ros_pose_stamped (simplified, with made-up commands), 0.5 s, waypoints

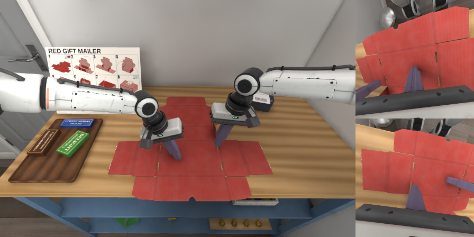R 513 -150 901, 1 14 -99, 0 99 14, 0. L 477 1 866, -1 -34 -94, 2 94 -34, 0. Base. Head 0 44. Camera 151 0 1371, 72 0 -69, 0 -100 0
right_pose: {position: {x: 0.5128, y: -0.1496, z: 0.9015}, orientation: {x: 0.001, y: 0.998, z: 0.068, w: 0.005}}
right_gripper: {position: 0.0000}
left_pose: {position: {x: 0.4766, y: 0.0009, z: 0.8663}, orientation: {x: -0.012, y: -0.985, z: 0.174, w: 0.002}}
left_gripper: {position: 0.0000}
base: {forward: 0.0000, left: 0.0000, turn_left: 0.000}
head: {pan: 0.001, tilt: 0.768}

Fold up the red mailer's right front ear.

right_pose: {position: {x: 0.4146, y: -0.2268, z: 0.8981}, orientation: {x: 0.001, y: 1.000, z: 0.016, w: 0.000}}
left_pose: {position: {x: 0.4757, y: 0.0003, z: 0.8599}, orientation: {x: -0.014, y: -0.985, z: 0.174, w: 0.005}}
left_gripper: {position: 0.0005}
base: {forward: -0.0001, left: 0.0000, turn_left: 0.000}
